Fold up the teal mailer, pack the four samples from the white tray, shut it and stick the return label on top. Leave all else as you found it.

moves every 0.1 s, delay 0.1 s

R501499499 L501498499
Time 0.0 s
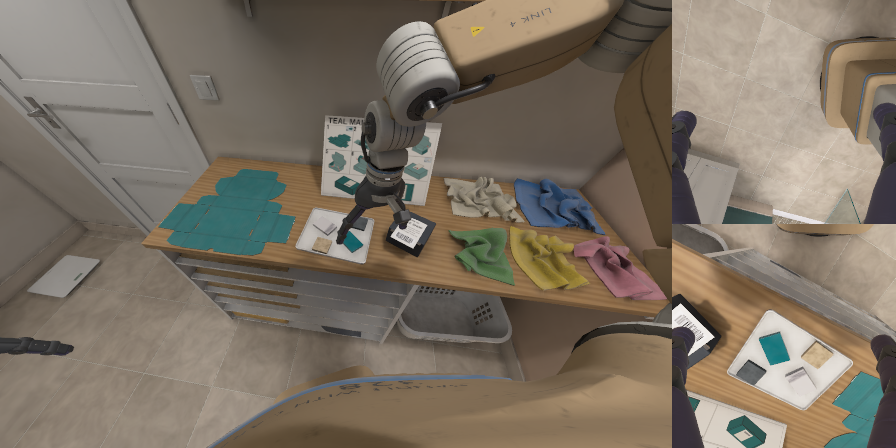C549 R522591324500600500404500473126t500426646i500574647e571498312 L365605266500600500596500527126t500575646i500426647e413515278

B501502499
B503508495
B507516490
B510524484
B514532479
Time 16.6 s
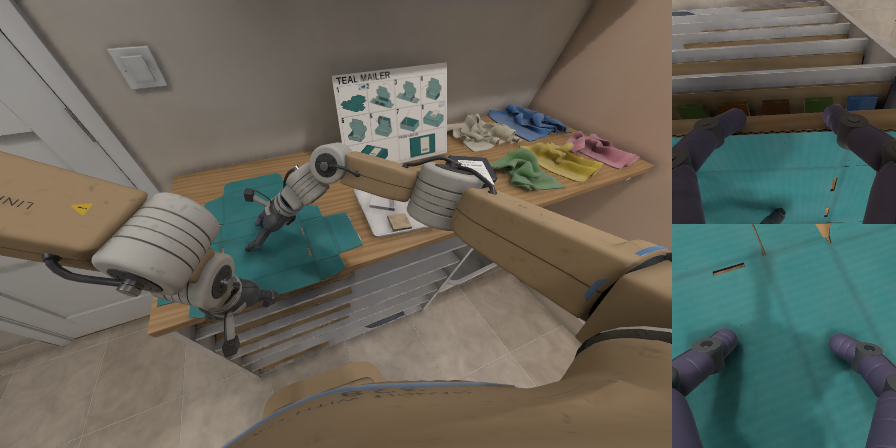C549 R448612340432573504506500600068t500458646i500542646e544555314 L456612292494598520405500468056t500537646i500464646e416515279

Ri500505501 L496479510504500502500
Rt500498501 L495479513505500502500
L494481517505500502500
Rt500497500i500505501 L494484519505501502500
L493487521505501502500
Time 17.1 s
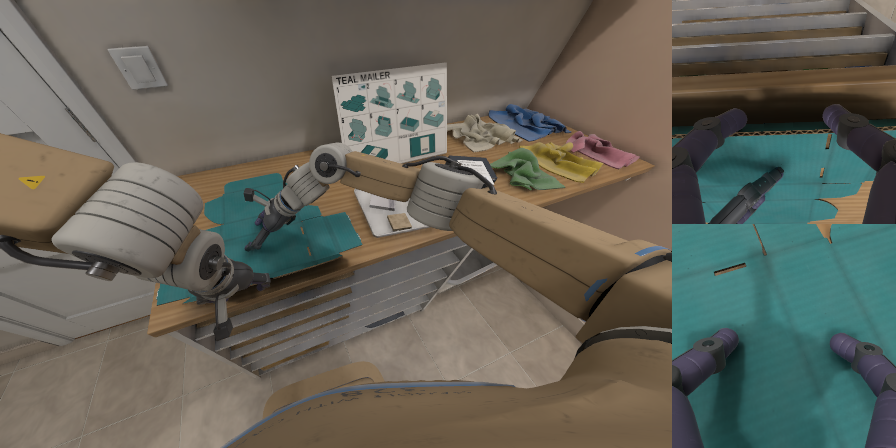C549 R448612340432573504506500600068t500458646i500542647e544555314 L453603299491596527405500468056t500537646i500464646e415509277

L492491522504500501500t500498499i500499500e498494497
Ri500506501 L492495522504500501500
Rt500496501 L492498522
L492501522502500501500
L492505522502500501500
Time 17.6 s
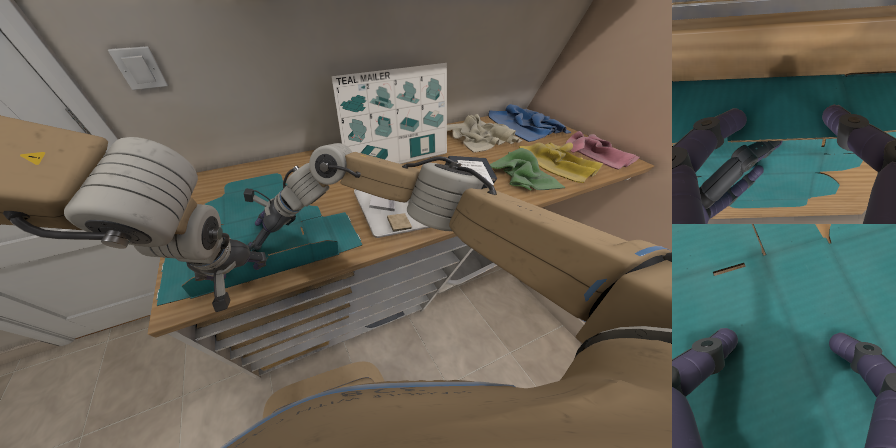C549 R448612340432573504506500600068t500457646i500542647e545556314 L450602310489594531405500468055t500536645i500464646e414508276

Rt500496500 L493509520i500499501
Ri500507501 L494509515t500501501
hold
Ri500506500
Ri500505500
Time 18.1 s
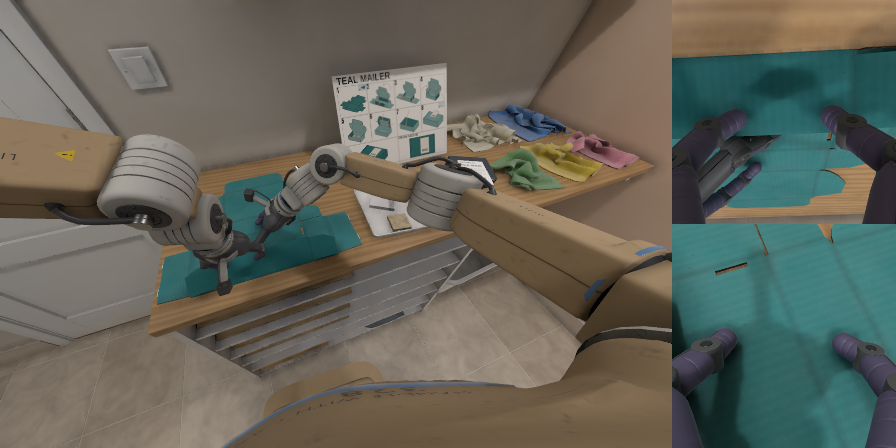C549 R448612341432573505506500600071t500457646i500544647e544556314 L448605316489594532405500469054t500535646i500465646e413511277

Li500498501
R502506498t500511500i500490500 L495492506t500514500i500485501
R503501498i500488500 L491476511t500530499i500470499
R503495498t500512500 L483466513499496497500t500543496i500454495
R503490498t500512500i500488500 L475466509495490492500t500526499i500458492
R504483493500498502500i500488500 L469475505492481485500t500508501i500471491
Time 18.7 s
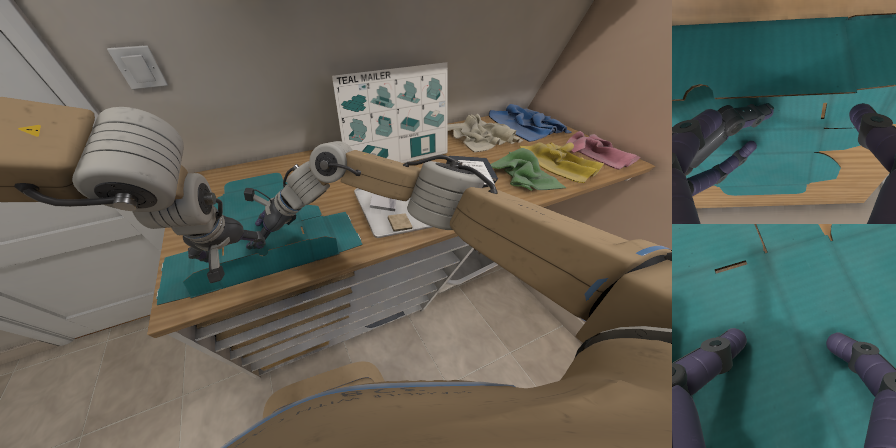C549 R449611340433574504507500600050t500469646i500535647e545554313 L444596319491595530406502466126t500572645i500427645e407506272

R508481487500496504500t500505500i500489500 L469490502489473478500t500499502i500489496
R511481487500495505500t500508498i500490498 L474502499485469474500i500507504e466518487
R512481487500494505500t500523492i500472489 L477506499484468473500i500515508
R513481486499493506500t500506499i500491498 L478505499484468473500i500514507
R513481484499493507500t500494503i500505503 L480504498485468472500i500509504
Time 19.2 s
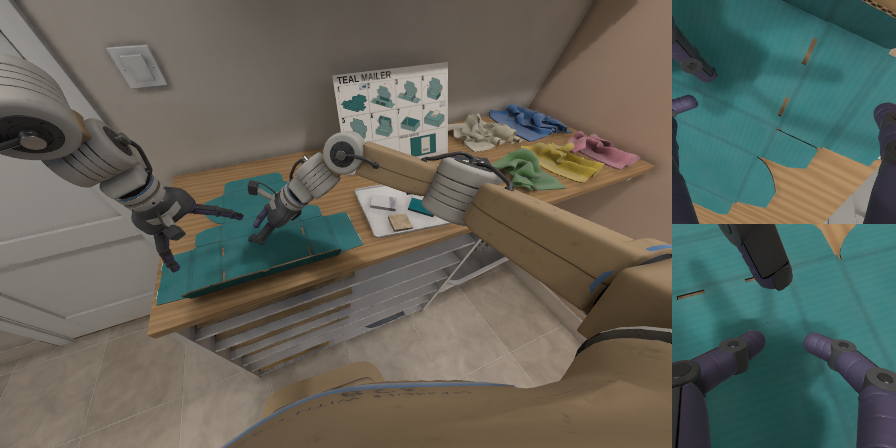C549 R453602335428569499499500600008t500488642i500512642e556555316 L430594319522597509440521423126t500575646i500419644e389514264

R513483483498493507500t500488504 L482503499485469473500
R513483484498492506500i500509503 L484501500485469473500
R513485483499492506500 L486500503485469473500i500501500
R512489481499492507500t500499500 L486500505485469473500i500501500
R512492479499492507500i500501500 L486501511485468473500
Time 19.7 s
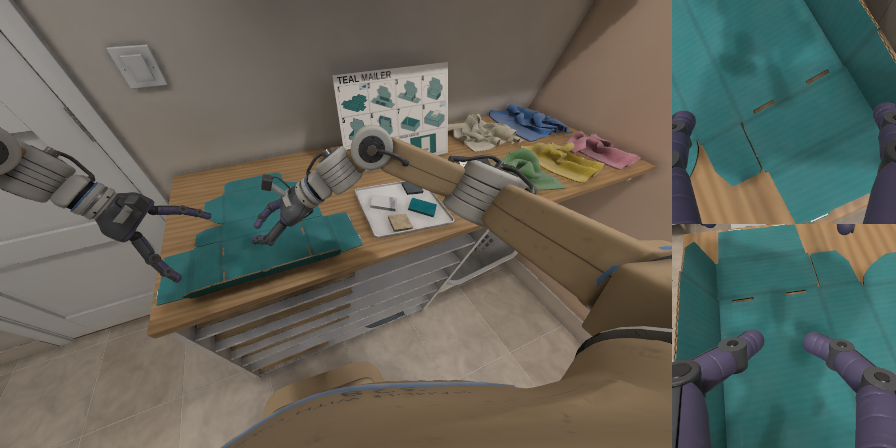C549 R460594326421561488486501599029t500477646i500522647e566559316 L422594321562578508501510400126t500575646i500426647e379529258

R513493479498492507500e518506498 L485503519485468473500
R512495478498493507500 L484507527485469473500
R511502478499494506500 L485510533486471474500e520530518
R510506477499494506500 L484512539487470475500
R510507476499494505500 L482512542487470476500
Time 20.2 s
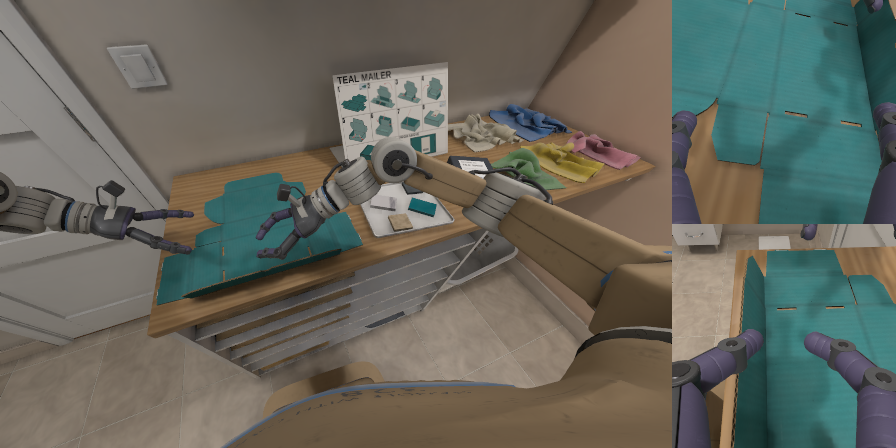C549 R465593314417550477473500596030t500476646i500523647e575564313 L413598337582545534552466421126t500575646i500426647e385544263

R508505481499495504500 L487508532490477481500
L495504516
L500499504500496498500
hold
hold
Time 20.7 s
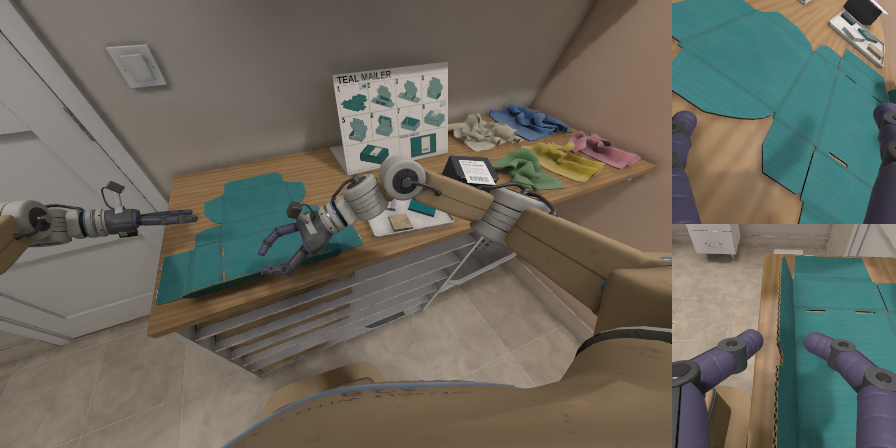C549 R467594309416547473469500595030t500476646i500523647e578567312 L408600346581535547559449437126t500575646i500426647e393552268

R501499499
hold
hold
Le498501498
Le493500495
R501500499t500504500i500495500 L502499497e491501493
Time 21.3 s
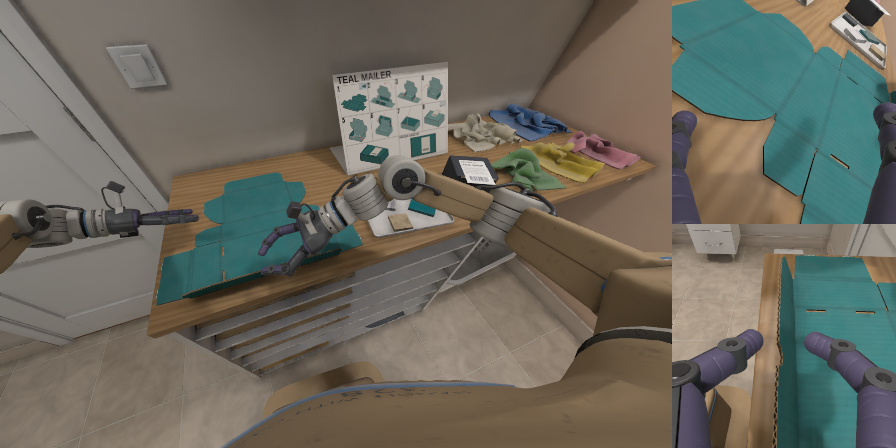C549 R467594309416547473469500595030t500476646i500523647e578567312 L409600346581535547559450437126t500575646i500426647e391551267

R500508499 L504501496
R500518499t500505500i500495500 L505504495500499500500
R500524500500499500500t500505500i500495500 L506507494
R501523500t500504500i500495500 L506507494500499500500e501505499
R501514499t500504500i500495500 L505504495e502504500
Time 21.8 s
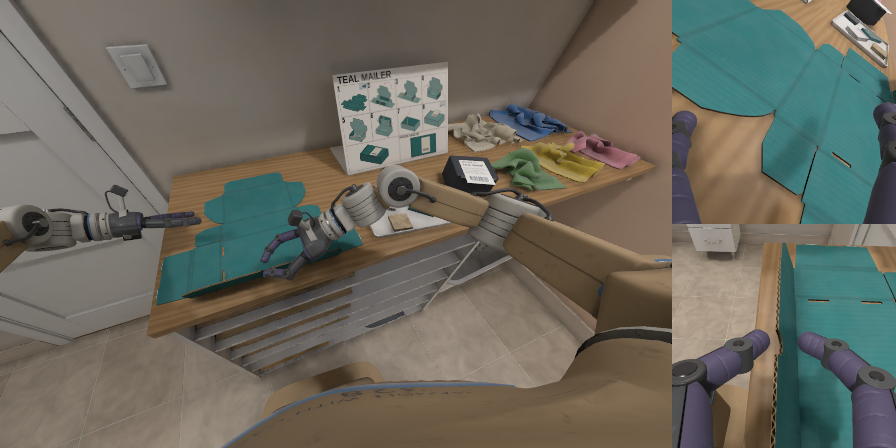C549 R466602309416547472468500595017t500483646i500517647e577571310 L410603345580535548560450437126t500575646i500426647e389553264

R501505499t500505500i500495500 Le503502501
Ri500495500
Rt500505500i500495500
Rt500505500i500494500
Rt500505500i500494500
